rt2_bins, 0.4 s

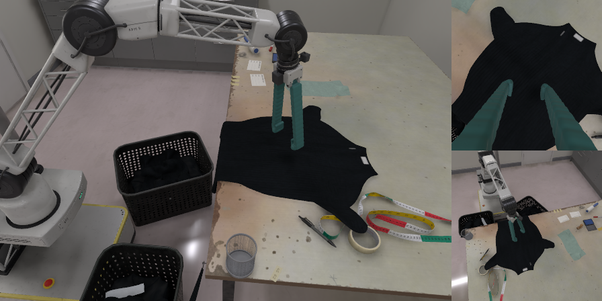R 1095 197 911, 15 12 -98, 57 -82 -1, 90. Camera 923 -676 1617, -5 73 -68, 100 8 1

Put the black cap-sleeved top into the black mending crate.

0 136 127 89 128 128 128 134
